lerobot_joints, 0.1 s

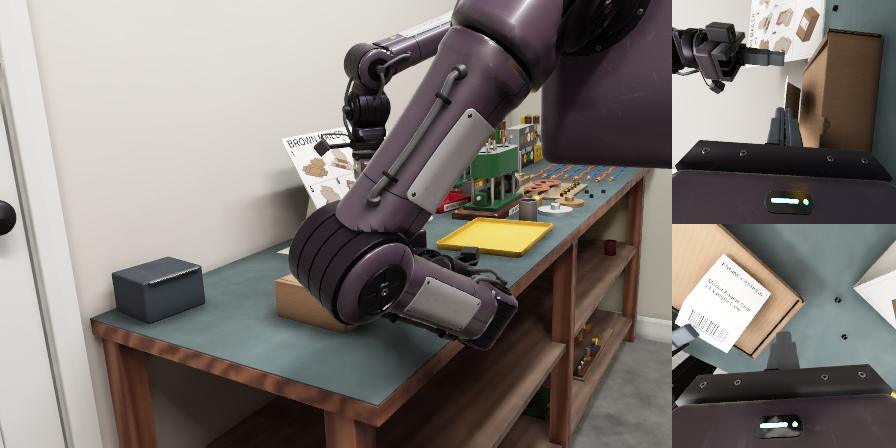R joints 99 22 -115 83 -70 11 105, 533 -112 124, 0 0 -100, 71 -70 0, 0. L joints 30 31 -104 100 70 -13 -59, 452 -8 107, 91 -41 0, 0 0 -100, 0. Torso joints 763. Base. Camera -139 782 397, 63 -74 -24, -77 -64 -6
{"right_j1.pos": 99.2, "right_j2.pos": 22.2, "right_j3.pos": -114.7, "right_j4.pos": 83.0, "right_j5.pos": -69.6, "right_j6.pos": 10.9, "right_j7.pos": 105.4, "right_grip.pos": 0, "left_j1.pos": 29.8, "left_j2.pos": 31.4, "left_j3.pos": -104.3, "left_j4.pos": 100.0, "left_j5.pos": 70.2, "left_j6.pos": -13.5, "left_j7.pos": -58.6, "left_grip.pos": 0, "t1.pos": 762.6, "forward.pos": 0.0, "left.pos": 0.0, "turn_left.pos": 0.0}

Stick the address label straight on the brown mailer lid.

{"right_j1.pos": 99.2, "right_j2.pos": 22.2, "right_j3.pos": -114.7, "right_j4.pos": 83.1, "right_j5.pos": -69.6, "right_j6.pos": 10.8, "right_j7.pos": 105.4, "right_grip.pos": 0, "left_j1.pos": 29.9, "left_j2.pos": 31.6, "left_j3.pos": -104.3, "left_j4.pos": 100.0, "left_j5.pos": 69.9, "left_j6.pos": -13.5, "left_j7.pos": -58.4, "left_grip.pos": 0, "t1.pos": 762.7, "forward.pos": 0.0, "left.pos": 0.0, "turn_left.pos": 0.0}
